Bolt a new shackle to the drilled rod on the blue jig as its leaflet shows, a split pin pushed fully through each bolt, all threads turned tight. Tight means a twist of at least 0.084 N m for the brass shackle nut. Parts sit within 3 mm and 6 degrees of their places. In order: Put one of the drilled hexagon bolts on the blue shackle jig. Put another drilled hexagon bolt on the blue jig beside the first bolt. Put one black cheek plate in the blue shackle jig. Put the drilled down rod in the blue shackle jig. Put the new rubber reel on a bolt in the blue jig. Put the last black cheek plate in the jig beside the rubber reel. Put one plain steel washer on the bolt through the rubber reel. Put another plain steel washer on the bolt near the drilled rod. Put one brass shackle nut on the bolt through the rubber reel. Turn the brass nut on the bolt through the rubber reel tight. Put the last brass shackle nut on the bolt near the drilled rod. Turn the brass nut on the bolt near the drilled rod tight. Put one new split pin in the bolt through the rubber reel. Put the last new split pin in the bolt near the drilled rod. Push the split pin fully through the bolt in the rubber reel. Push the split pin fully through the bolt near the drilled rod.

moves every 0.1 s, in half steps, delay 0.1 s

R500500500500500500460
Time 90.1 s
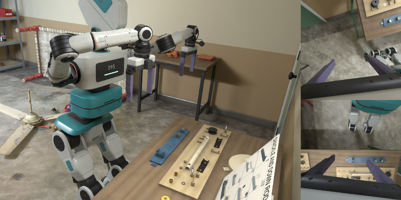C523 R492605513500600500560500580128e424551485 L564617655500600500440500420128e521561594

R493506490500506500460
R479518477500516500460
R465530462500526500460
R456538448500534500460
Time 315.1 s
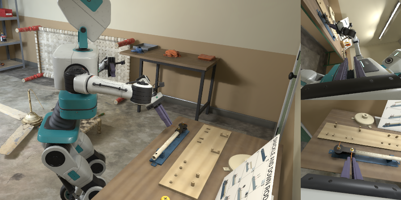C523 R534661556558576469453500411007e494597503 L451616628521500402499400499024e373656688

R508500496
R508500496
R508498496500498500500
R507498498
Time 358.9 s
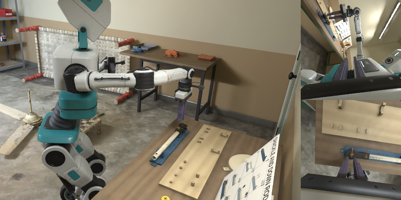C523 R549658566500600500452500412019e496585512 L451616628521500402499400499024e373656687

R501510498
R503512499
R502510501
R500506500
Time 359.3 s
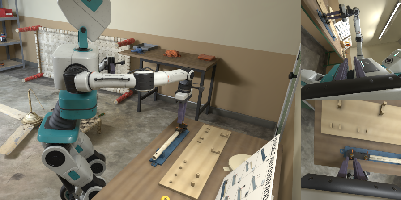C523 R549660566500600500452500412019e496587512 L451616628521500402499400499024e373656687

hold
hold
R500500500500500500481
hold
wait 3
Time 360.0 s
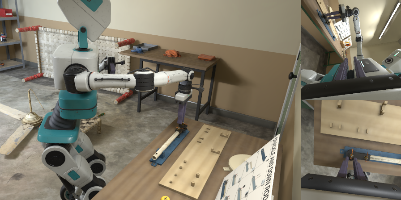C523 R549660566500600500452500412010e496587512 L451616628521500402499400499024e373656687

hold
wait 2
R499500502
R497502501
R495502502
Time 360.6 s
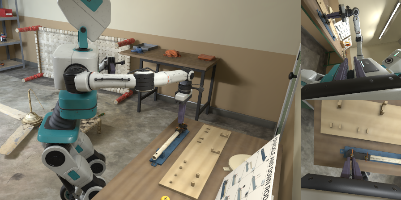C523 R549660566500600500452500412007e496587512 L451616628521500402499400499024e373656687

R495504502
hold
hold
hold
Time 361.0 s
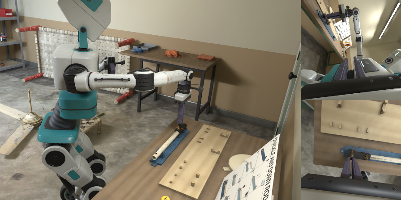C523 R548661566500600500452500412007e496587512 L451616628521500402499400499024e373656687

R501500498
hold
R503500499
hold
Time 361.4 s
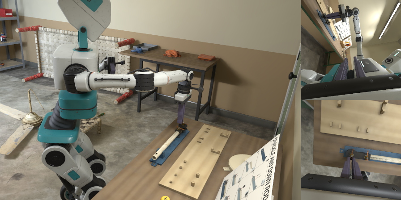C523 R548661566500600500452500412007e496587512 L451616628521500402499400500024e373656687

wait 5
R500500500500498500500
R498500499500494500500
R497500501500494500500
R498500499500496500500
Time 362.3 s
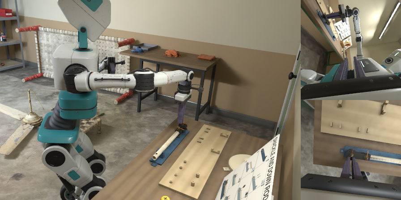C523 R548661566500600500455500411007e496587512 L451616628521500402499400499024e373656687

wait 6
R500500500500500500513
hold
hold
hold
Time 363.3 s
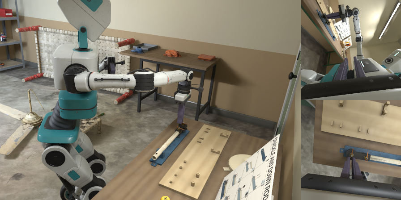C523 R548661566500600500456500410007e496587512 L451616628521500402499400499024e373656687

hold
hold
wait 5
R497486497
R495476490
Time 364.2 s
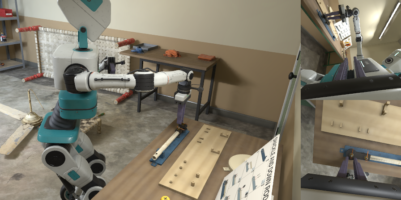C523 R548660566500600500456500410020e496586511 L451616628521500402499400499024e373656687

R488480475500502500500
R481492462500504500500
R479498457
R481500457499502502500
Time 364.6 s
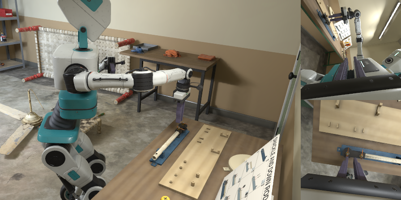C523 R545657560501600500454500411020e493585503 L451616628521500402499400500024e373656687

R483504463499504502500
R486506472
R493504485500502500500
R498502495
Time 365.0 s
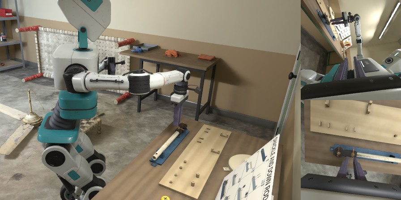C523 R541658552500600500452500412020e491585497 L451616628521500402499400499024e373656687

hold
hold
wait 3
R500506500
R500510500
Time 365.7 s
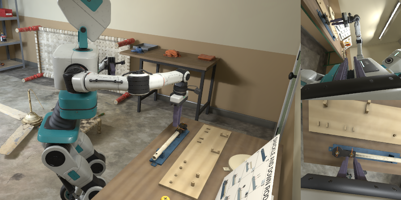C523 R541658552500600500452500412020e491585497 L451616628521500402499400499024e373656687

R501512498
R503510499
hold
hold
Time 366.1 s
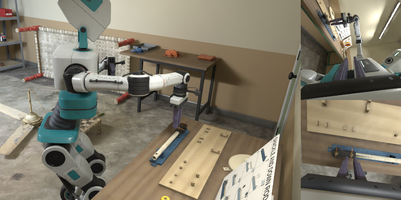C523 R541660552500600500452500412020e491586497 L451616628521500402499400499024e373656687

R497500501500500500480
hold
R500500500
hold
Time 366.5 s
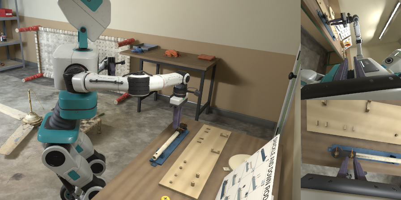C523 R541660552500600500452500412017e491586497 L451616628521500402499400499024e373656687

hold
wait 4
R499500502
R497502501
hold
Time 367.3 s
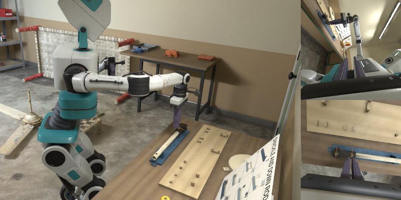C523 R541660552500600500452500412007e491586497 L451616628521500402499400499024e373656687

hold
hold
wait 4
R500500500500500500513
hold
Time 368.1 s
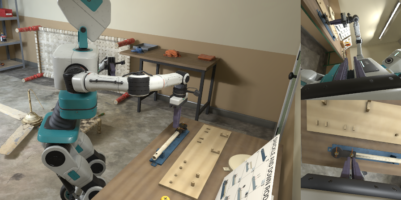C523 R541661552500600500452500412007e491586497 L450616628521500402499400499024e373656687

hold
hold
hold
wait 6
R496486501
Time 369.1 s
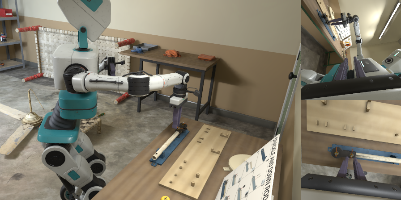C523 R541661552500600500452500412020e491586497 L451616628521500402499400499024e373656687

R490468499500500500540
R479454488500500500540e489474483
R469450481500500500540e482472473
R458454473500500500540e475476462
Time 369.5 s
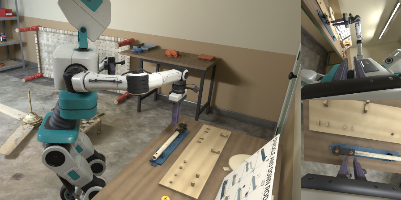C523 R538653551501600500452500412022e488581493 L451616628521500402499400500024e373656687

R452462467499500502538
R448470461499500502500
R450476462
R456484468
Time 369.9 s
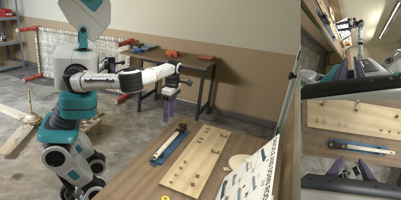C523 R527645544501600500452500412070e481579482 L451616628521500402499400500024e373656687

R466488476
R481494487
hold
R500500500
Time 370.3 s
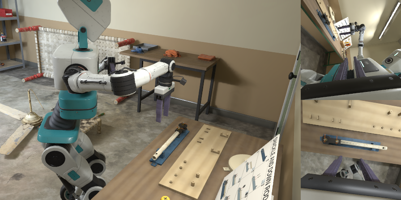C523 R521643539500600500452500412070e477579478 L450616628521500402499400499024e373656687

hold
hold
hold
hold
